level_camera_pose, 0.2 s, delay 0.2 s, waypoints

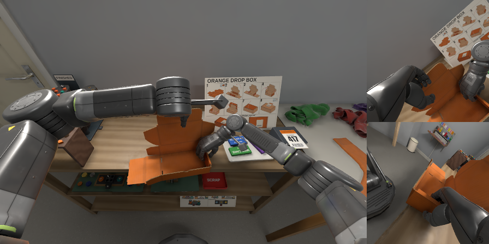R 107 585 368, -6 100 -6, -98 -7 -18, 4, tips 15 40 123, 21 59 124, 4 60 124, -13 60 121, -27 60 109. L 1 338 369, 1 99 15, -3 15 -99, 28, tips 15 -26 124, 21 -68 125, 4 -68 125, -13 -69 122, -28 -71 110. Base. Head 0 42. Camera 1408, 0 69 73, 100 0 0
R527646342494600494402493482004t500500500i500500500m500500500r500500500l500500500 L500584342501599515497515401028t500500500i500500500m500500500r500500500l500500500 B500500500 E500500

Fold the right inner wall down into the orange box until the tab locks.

R527648342495600493402494483000t499512496i500491497m500496498r500498499l500498499 L510597325509594531476533409028i501500500r500501500 E501500
